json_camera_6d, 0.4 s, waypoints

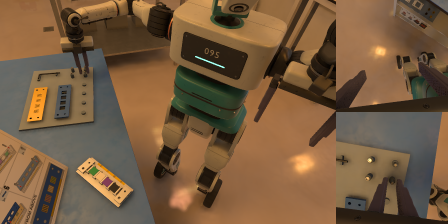R -401 -199 1087, -7 67 74, 97 -13 22, 21. L 297 40 575, -7 67 74, -86 -42 29, 128. Base. Camera 745, 7 -67 -74
{"right": {"position": [-0.401, -0.199, 1.087], "rotation": [-0.245, -0.727, 0.641, 0.967, -0.134, 0.217], "gripper": 0.021}, "left": {"position": [0.297, 0.040, 0.575], "rotation": [-0.506, 0.612, -0.607, -0.859, -0.418, 0.295], "gripper": 0.128}, "base": [0.000, 0.000, 0.000]}

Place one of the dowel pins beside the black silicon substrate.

{"right": {"position": [-0.402, -0.195, 1.091], "rotation": [-0.244, -0.727, 0.642, 0.967, -0.133, 0.218], "gripper": 0.021}, "left": {"position": [0.297, 0.040, 0.575], "rotation": [-0.506, 0.612, -0.607, -0.859, -0.418, 0.295], "gripper": 0.128}, "base": [0.000, 0.000, 0.000]}
